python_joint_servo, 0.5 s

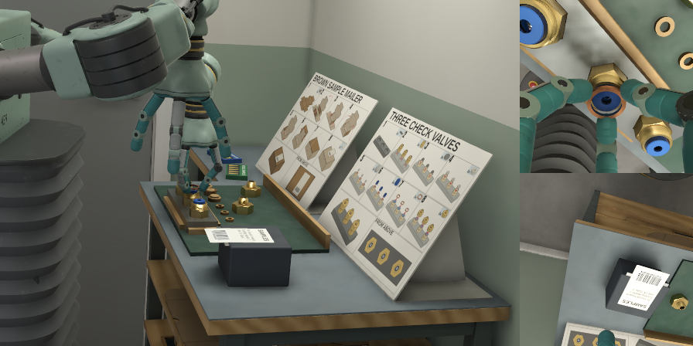R joints 104 35 -80 117 -115 125 131, 403 -135 256, 0 0 -100, 0 100 0, 142, tips 0 -82 147, 71 41 147, -71 41 147. L joints 74 66 -78 121 -133 111 22, 402 331 76, 0 0 -100, 100 6 0, 27, tips 0 21 146, 18 -10 146, -19 -11 147. Torso joints 330. Base. Camera 502 -1451 572, 2 97 -25, 100 0 7
right.servo_j([1.815, 0.616, -1.400, 2.045, -2.011, 2.179, 2.285])
right.gripper.move(0.142)
right.move_thumb(0.000, -0.082, 0.147)
right.move_index(0.071, 0.041, 0.147)
right.move_middle(-0.071, 0.041, 0.147)
left.servo_j([1.296, 1.151, -1.364, 2.113, -2.323, 1.936, 0.380])
left.gripper.move(0.027)
left.move_thumb(0.000, 0.021, 0.146)
left.move_index(0.018, -0.010, 0.146)
left.move_middle(-0.019, -0.011, 0.147)
torso.move(0.330)
base.move(0.000, 0.000, 0.000)

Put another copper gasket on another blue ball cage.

left.servo_j([1.279, 1.148, -1.367, 2.108, -2.330, 1.919, 0.387])
left.gripper.move(0.012)
left.move_thumb(0.000, 0.015, 0.144)
left.move_index(0.011, -0.006, 0.143)
left.move_middle(-0.010, -0.006, 0.142)
